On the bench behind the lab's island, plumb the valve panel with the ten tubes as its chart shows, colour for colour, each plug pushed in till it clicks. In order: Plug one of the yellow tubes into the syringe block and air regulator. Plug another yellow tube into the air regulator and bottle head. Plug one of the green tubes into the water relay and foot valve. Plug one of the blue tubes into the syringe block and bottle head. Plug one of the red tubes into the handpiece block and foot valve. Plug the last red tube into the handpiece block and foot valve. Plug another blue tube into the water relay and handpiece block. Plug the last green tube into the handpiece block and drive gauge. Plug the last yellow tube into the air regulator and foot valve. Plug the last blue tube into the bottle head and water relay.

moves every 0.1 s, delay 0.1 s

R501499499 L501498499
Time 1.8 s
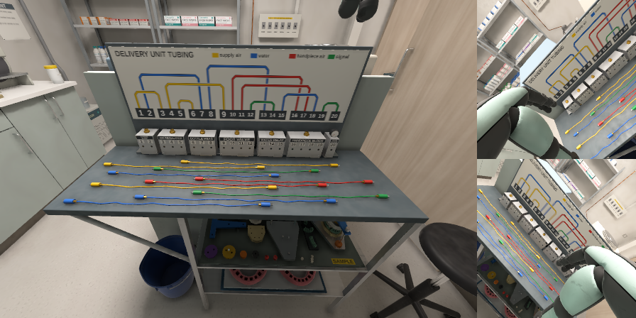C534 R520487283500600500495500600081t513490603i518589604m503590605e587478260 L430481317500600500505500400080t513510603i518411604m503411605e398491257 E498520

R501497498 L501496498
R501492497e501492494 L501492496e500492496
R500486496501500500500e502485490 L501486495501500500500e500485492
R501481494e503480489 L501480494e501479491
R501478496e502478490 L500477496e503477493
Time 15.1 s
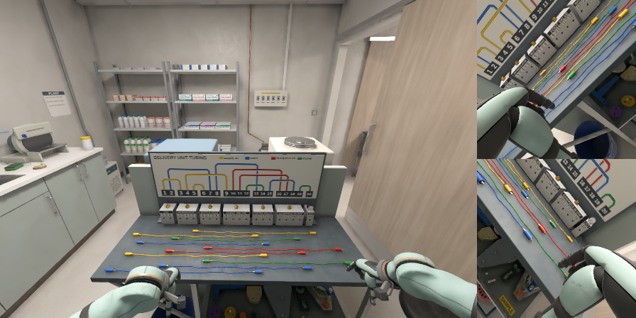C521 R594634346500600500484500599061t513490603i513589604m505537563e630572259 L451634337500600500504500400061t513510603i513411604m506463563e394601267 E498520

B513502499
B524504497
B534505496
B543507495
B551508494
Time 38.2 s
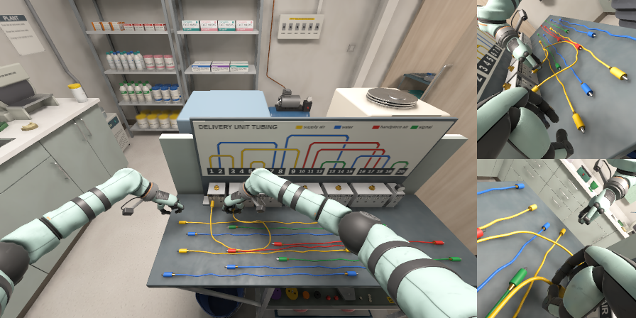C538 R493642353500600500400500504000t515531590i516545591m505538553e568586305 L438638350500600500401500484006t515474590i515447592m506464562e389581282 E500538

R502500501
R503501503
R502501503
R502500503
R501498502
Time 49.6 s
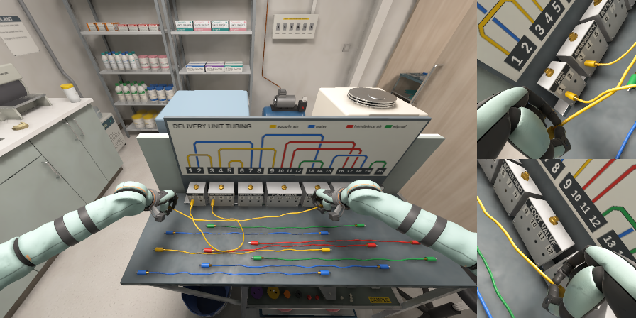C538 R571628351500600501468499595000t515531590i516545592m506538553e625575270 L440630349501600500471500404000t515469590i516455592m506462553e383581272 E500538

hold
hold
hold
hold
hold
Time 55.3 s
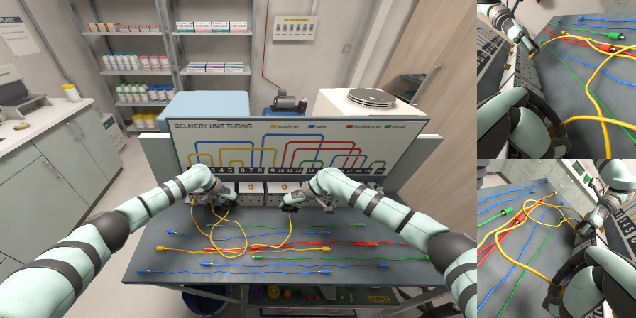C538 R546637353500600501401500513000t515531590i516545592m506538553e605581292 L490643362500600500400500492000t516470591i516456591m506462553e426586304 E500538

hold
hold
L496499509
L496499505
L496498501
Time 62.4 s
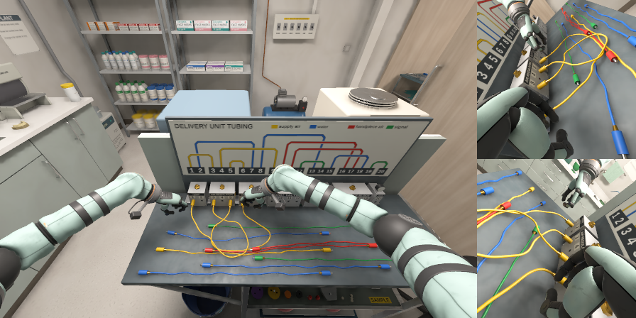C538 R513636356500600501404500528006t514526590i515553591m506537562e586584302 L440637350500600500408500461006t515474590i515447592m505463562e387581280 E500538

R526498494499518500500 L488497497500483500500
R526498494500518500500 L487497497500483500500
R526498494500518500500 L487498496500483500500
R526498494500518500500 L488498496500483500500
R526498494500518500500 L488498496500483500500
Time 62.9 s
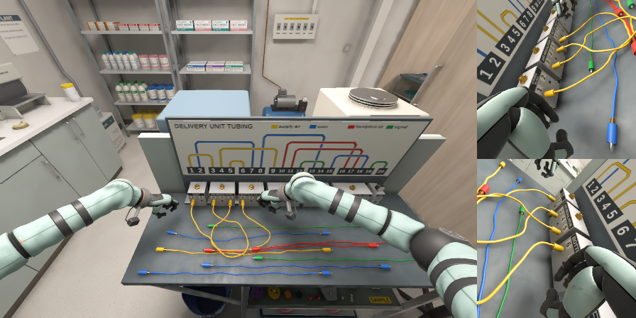C538 R527636354500600500420500560006t514526590i515553591m506537562e600583293 L433636349501600500426500433006t515474590i515447592m505463562e381578272 E500538

R526499494500518500500 L488498496501483501500
R525499494500518500500 L487499496500483501500
R526498494500518500500 L488498496500483500500
R526498494500518500500 L487498496500483500500
R525499494500518500500 L488498497500483500500
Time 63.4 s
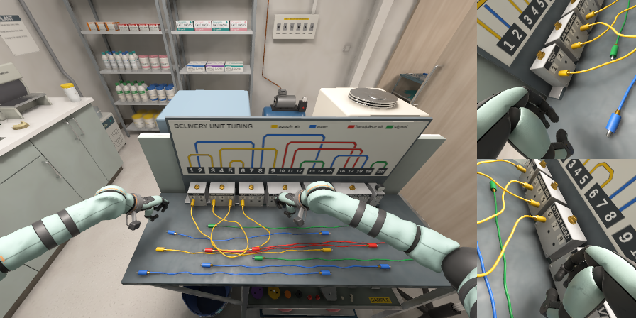C538 R542635351500600500445500584006t514526590i515553591m506537562e610584284 L426636347500600500452500412006t515474590i515447592m505463562e377576266 E500538

R525498494500518500500 L488498497500483500500
R526498494500518499500 L488498496500483500500
R526498495500518499500 L488498496500483500500
R525498495500518500500 L488498496500484500500
R524498494500517500500 L489498496500485501500
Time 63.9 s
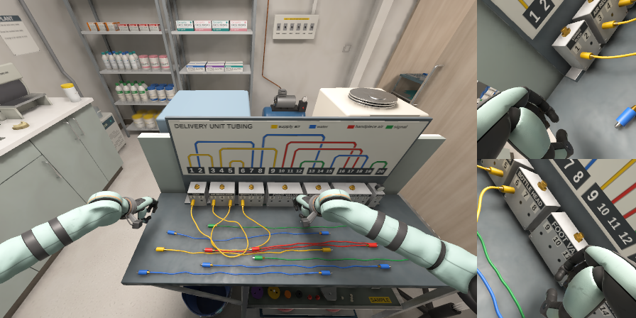C538 R556635349500600500478500597006t514526590i515553591m506537562e615585276 L419635346501600500483500401006t515474590i515447592m505463562e375578261 E500538

R519498495500513500500 L491497498500488501500
R513499497500509499500e503498497 L494498498500492500500
R506499498500505499500 L497499498500496500500
hold
hold
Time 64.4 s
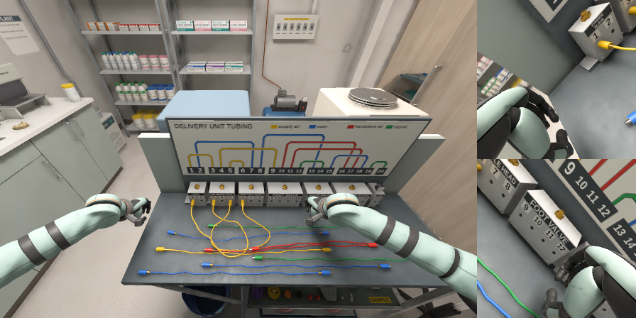C538 R563635347500600500496500600006t514526590i515553591m506537562e618584272 L415635345500600500500500400006t515474590i515447592m505463562e375579259 E500538

hold
L501498499
hold
B500496500
B500487500
B501474500
R506500499 B501461499
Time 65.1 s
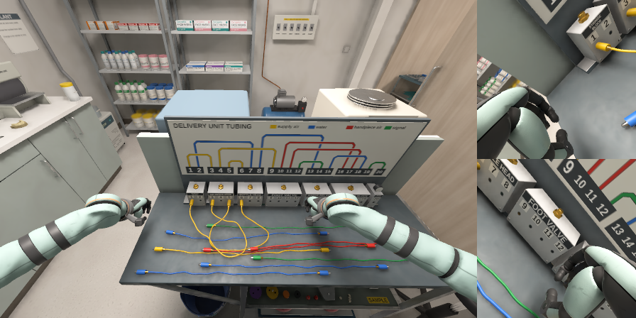C538 R564634347501600500496500600006t514526590i515553591m506537562e619584272 L417636345501600500499500400006t515474590i515447592m505463562e377579259 E500538

B501451499
B502445499
B502441499
B502440499
B501444500
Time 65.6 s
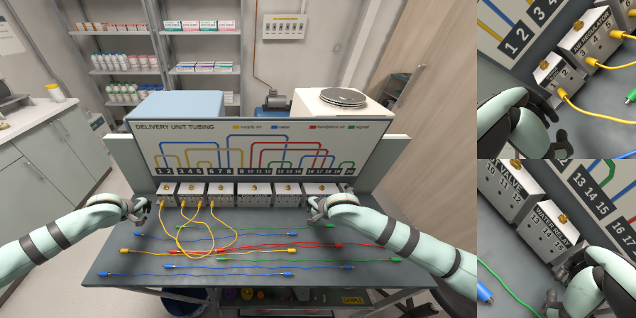C538 R563635347500600500496500600006t514526590i515553591m506537562e614584272 L415635345500600500499500400006t515474590i515447592m505463562e371579259 E500538

B501451500
B501460499
B501471499
B501485500
hold
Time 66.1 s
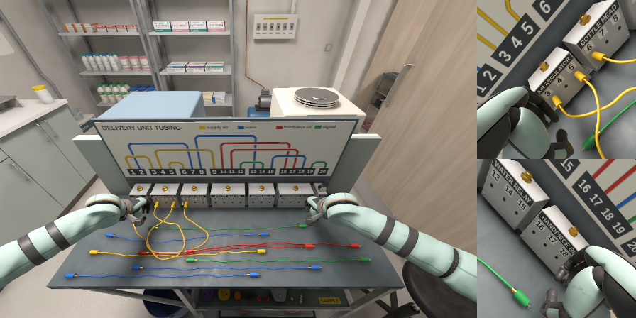C538 R562635347500600500496500600006t514526590i515553591m506537562e614584272 L414635345500600500499500400006t515474590i515447592m505463562e372579259 E500538

hold
hold
hold
hold
hold
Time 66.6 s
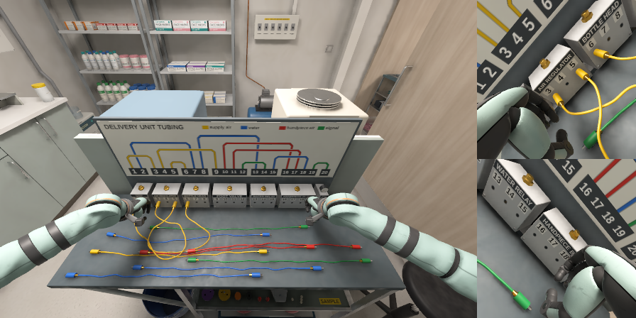C538 R564635347501600500496500600006t514526590i515553591m506537562e619584272 L416635345501600500499500400006t515474590i515447592m505463562e376579259 E500538

hold
hold
hold
R495505498
R492514496
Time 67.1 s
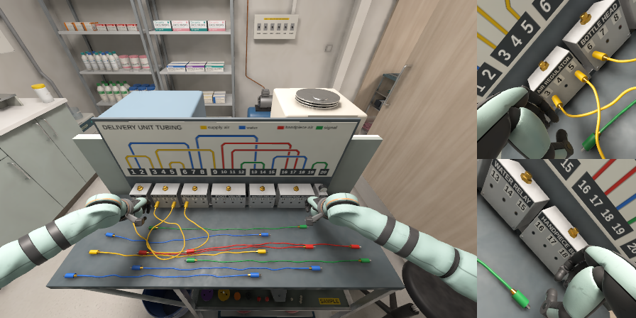C538 R563635347501600500496500600006t514526590i515553591m506537562e618584272 L415635345500600500499500400006t515474590i515447592m505463562e375579259 E500538

R490520496
R488523496500499500500
R489523496
R491522496
R495518497
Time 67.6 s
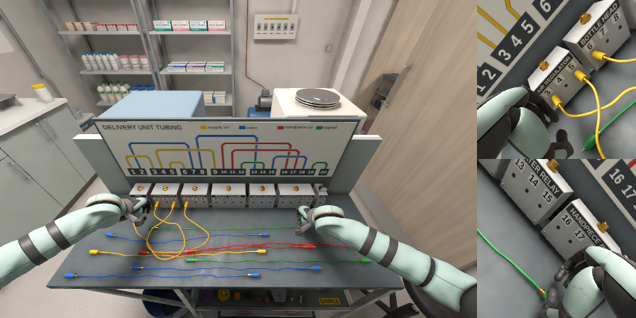C538 R557648345501600500495500600006t514526590i515553591m506537562e613592271 L415635345500600500499500400006t515474590i515447592m505463562e375579259 E500538

R499513498
R501507499
R501501499
hold
hold
Rt500505500i500495500
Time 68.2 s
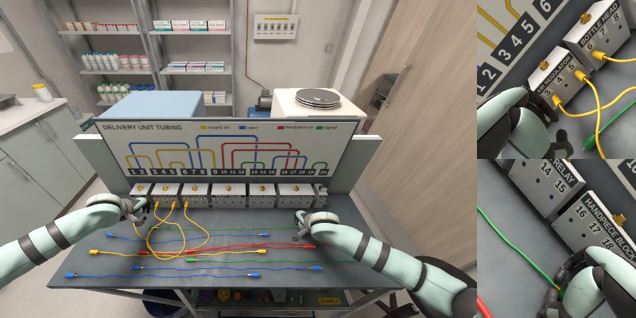C538 R557653345501600500495500600006t514526590i515553591m506537562e610595271 L415635345500600500499500400006t515474590i515447592m505463562e375579259 E500538

hold
hold
Rt500503500i500495500
Ri500495500
Rt500502500
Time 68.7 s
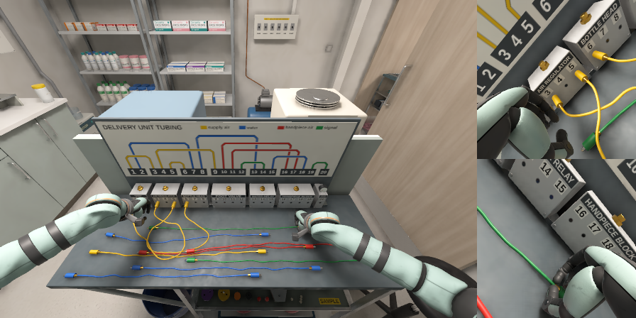C538 R557653345501600500495500600000t514531590i515547592m506537562e610595271 L415635345500600500499500400006t515474590i515447592m505463562e375579259 E500538

Rt500499500i500499500
Rt501502499i501497498m500500499
Rt501504498i501495497m500500497
hold
Rm500500497
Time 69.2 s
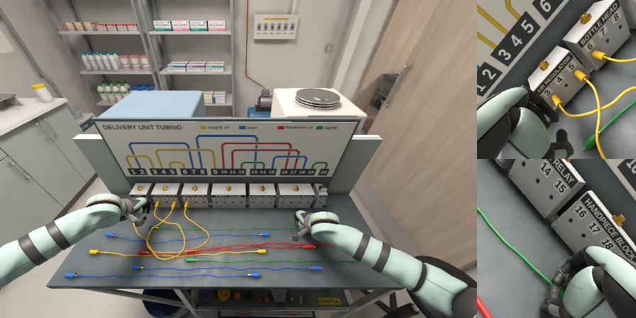C538 R557653345501600500495500600000t515531590i516545592m506537560e610595271 L415635345500600500499500400006t515474590i515447592m505463562e375579259 E500538

Rt501505498m500500497
Ri501495497
Rm500500497
R501494499 L504498499
R502486499 L511498499
R510481499m500500498 L520499498
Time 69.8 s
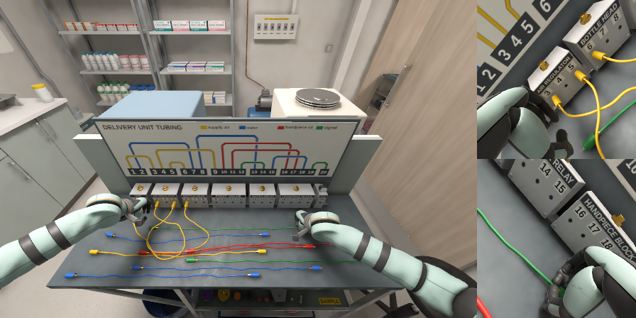C538 R557652345501600500495500600000t515531590i516545592m506537556e611595271 L416635345500600500499500400006t515474590i515447592m505463562e376579260 E500538

R523480500500499500500 L530499497
R533482500500498501500 L538498497500499500500
R539486499m500501498 L543498497
R541488499500499500500e522472490 L544498497
R542488500500498499500 L543499498
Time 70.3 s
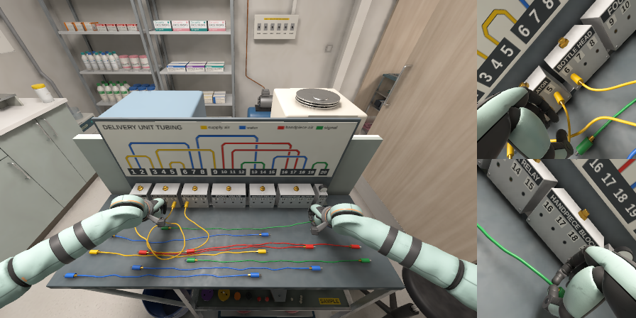C538 R570643345500600500493500600000t515531590i516545592m506537554e620585267 L433635344500600500500500400006t515474590i515447592m505463562e383588266 E500538

R541488500 L541499498500499500500
R540488500500499500500 L539499497
R535489500 L533498497
R526492499500499500500 L523498498
R516494499 L513499498
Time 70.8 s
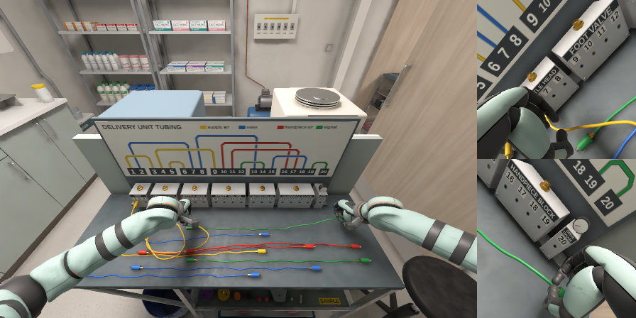C538 R592637346500600500491500600000t515531590i516545592m506538552e629570262 L455635343500600500501500400006t515474590i515447592m505463562e396597274 E500538

R506496499
hold
hold
R499499499
hold
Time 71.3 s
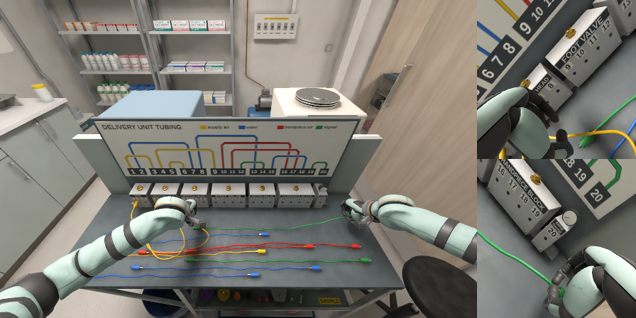C538 R596636346500600500490500600000t515531590i516545592m506538552e630567261 L459635343500600500501500400006t515474590i515447592m505463562e399598275 E500538

B500496500
B500484500
B499470500
B499460500
B499459499
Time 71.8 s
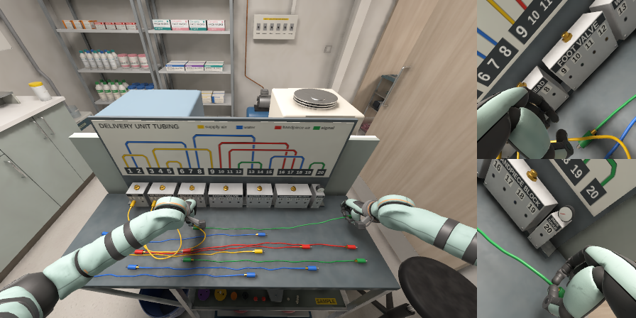C538 R598635346501600500490500600000t515531590i516545592m506538552e634567260 L460635343501600500501500400006t515474590i515447592m505463562e402598275 E500538

B499468499
B500484500
hold
hold
L493500500
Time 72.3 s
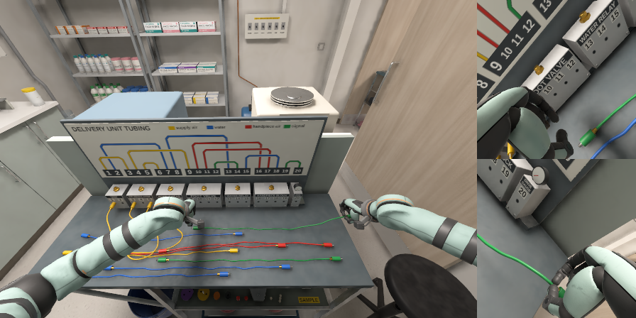C538 R594637346500600500490500599000t515531590i516545592m506538552e626567261 L456634343499600500501500400006t515474590i515447592m505463562e393598275 E500538

hold
hold
hold
hold
hold
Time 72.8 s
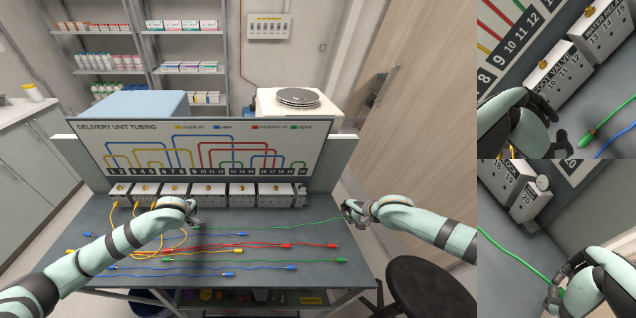C538 R596636346500600500490500600000t515531590i516545592m506538552e629567261 L458635343500600500501500400006t515474590i515447592m505463562e398598276 E500538

hold
hold
hold
hold
L500502498
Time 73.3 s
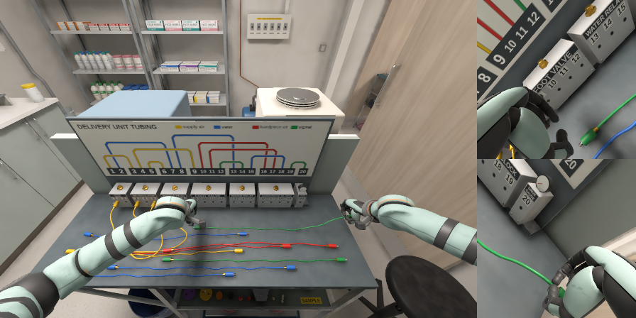C538 R597636346500600500490500600000t515531590i516545592m506538552e631567261 L459635343500600500501500400006t515474590i515447592m505463562e399598275 E500538

L498507498
L497508498501501500500
L497507498
R499498499 L497504498
hold
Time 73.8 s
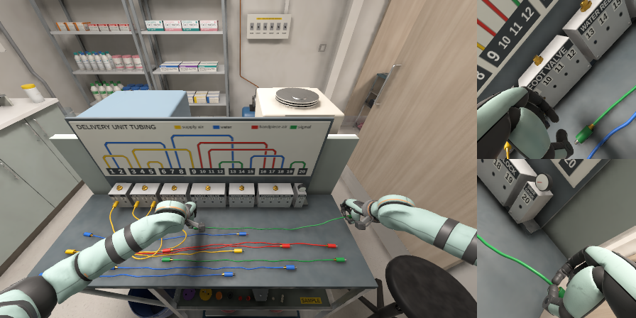C538 R596636346500600500490500600000t515531590i516545592m506538552e630567261 L458638343500600500500500400006t515474590i515447592m505463562e398599274 E500538

hold
hold
L503504499
L507510499
L510515499
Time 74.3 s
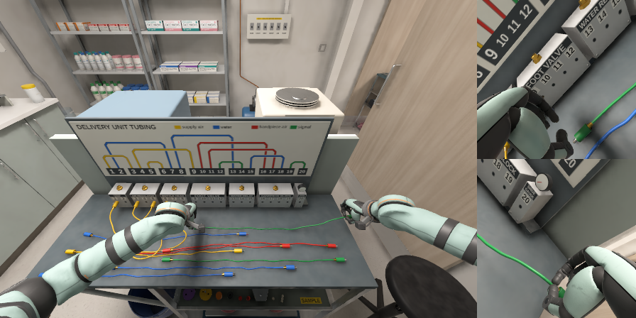C538 R596636346500600500490500600000t515531590i516545592m506538552e630567261 L458640343500600500500500400006t515474590i515447592m505463562e399600274 E500538

L512518499
L510518499
L505517499
L501514499
L499510499
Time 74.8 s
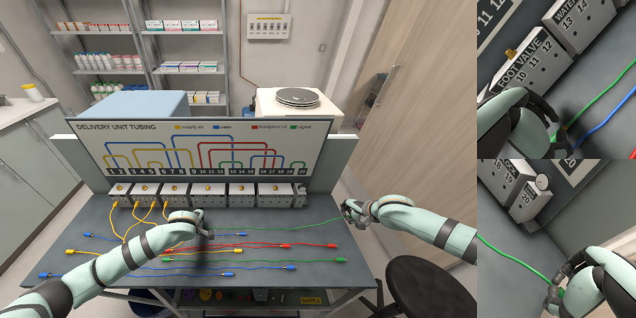C538 R596636346500600500490500600000t515531590i516545592m506538552e630567261 L464650343500600500500500400006t515474590i515447592m505463562e404604273 E500538

L499505499
hold
hold
Lt500496500i501505500
hold
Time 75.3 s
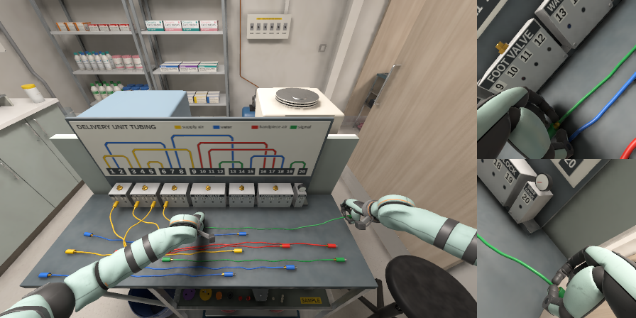C538 R596636346500600500490500600000t515531590i516545592m506538552e630567261 L464653343500600500500500400006t515474590i515447592m505463562e405605273 E500538

Li500505500
Lt500497500i500505500
Li500505500
Lt500497500i501505499
Lt500499500i500502499
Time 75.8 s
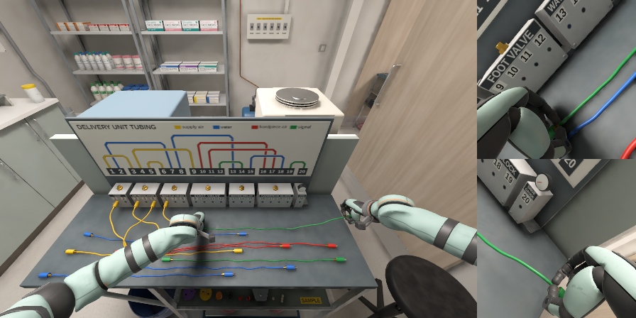C538 R596636346500600500490500600000t515531590i516545592m506538552e630567261 L464653343500600500500500400000t515471591i516454592m505463562e405605273 E500538

Lt500496498i501505497m500500498
Lt500494497i501506497m500500497
Li501506497
Lm500500497
Lm500500497
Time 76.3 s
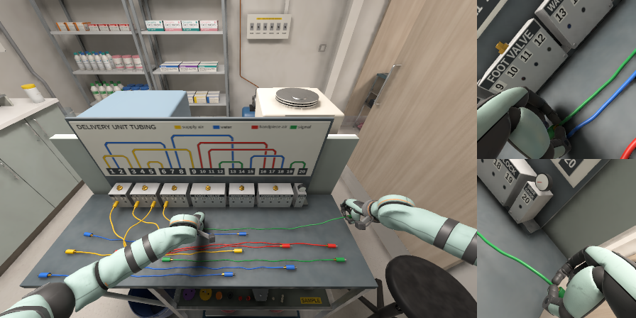C538 R596636346500600500490500600000t515531590i516545592m506538552e630567261 L464653343500600500500500400000t515470590i516456592m505463560e405605273 E500538

hold
Lm500500497
R497498499500499500500 L500494499
R493498500500496500500 L502486498
R488498500500493500500 L505479498500504500500m500500498e496493508
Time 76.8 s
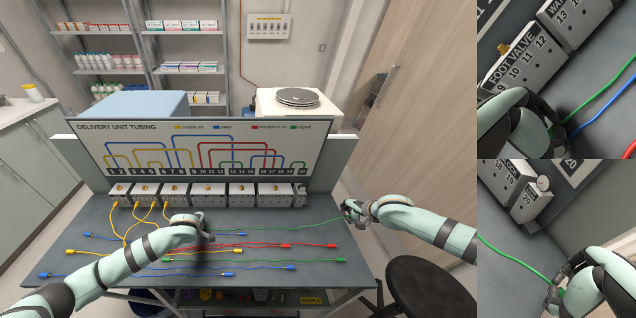C538 R596636346500600500489500599000t515531590i516545592m506538552e630567261 L464651343500600500500500400000t514470590i516455592m505463556e405605273 E500538

R483497500500490500500 L507475499500510500500
R479497501500487500500 L506476501499514500500
R477497501500485500500 L505480502499516500500m500499498
R476497502500485500500 L505484502500517499500
R476497501500485500500 L506486502500518499500
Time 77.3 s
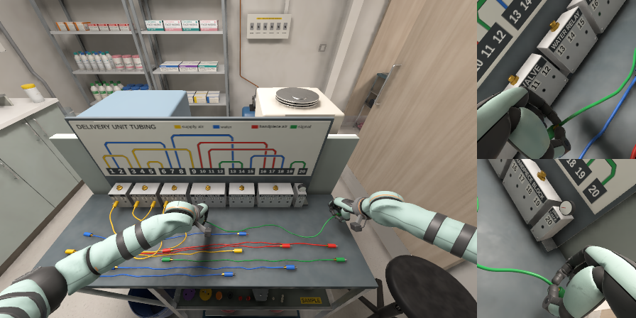C538 R585636347501600500466501594000t515531590i516545592m506538552e629567265 L468640343500600500478500403000t514470590i516455592m505463553e401598278 E500538

R476497501500485500500 L506488503500518500500
R476497501500485501500 L505491503500517500500
R476498501500485501500 L505495502500517499500
R476498501501485500500 L505497502500518499500
R476499501500485500500 L506498502500518500500
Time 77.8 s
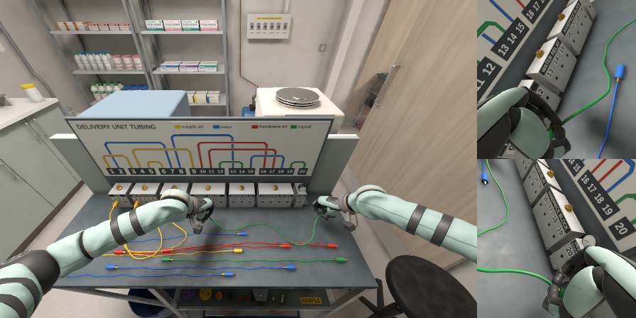C538 R572635348500600500440500580000t515531590i516545592m506538552e626569271 L471636345500600500446500416000t514470590i516455592m505462552e397591283 E500538

R476498502500485500500 L506499502500518500500
R476498501500485500500 L505499503500517500500
R477498501500486500500 L505498502500517500500
R476498501500486500500 L505498502500518499500
R476499501500485501500 L506499502500518499500
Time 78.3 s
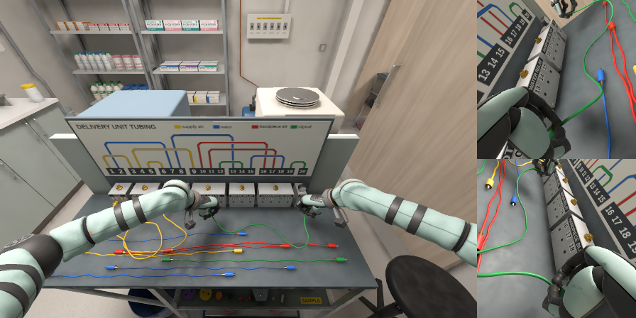C538 R559635349501600500420500560000t515531590i516545592m506538552e620572278 L475636347500600500421500439000t514470590i516455592m505462552e398585288 E500538

R476499501500485501500 L506499503500517500500
R477500501500485500500 L506499503500517500500
R477500501500485500500 L506499502500518500500
R476500501500485500500 L505500502500518500500
R477500501500486500500 L506501502500518500500
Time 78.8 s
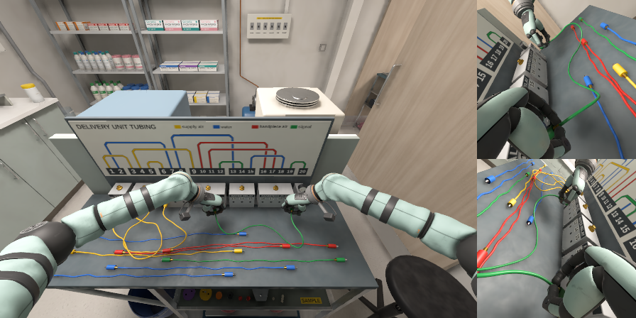C538 R546636350500600500406500534000t515531590i516545592m506538552e613576286 L478636349500600500405500469000t514470590i516455592m505462552e402582294 E500538

R479500501501487500500 L506501502500517500500
R482501500501489500500 L505505504500513500500
R487500500500492500500 L502511507500508500500
R492499500500495500500 L500511506501504500500
L500505502
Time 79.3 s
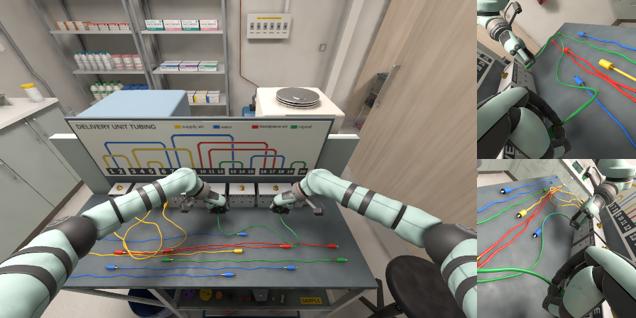C538 R537637350500600500401500514000t515531590i516545592m506538552e604579293 L481640352500600499400500493000t514470590i516455592m505462552e411584298 E500538

hold
R500498498
hold
L500499501
L500500503
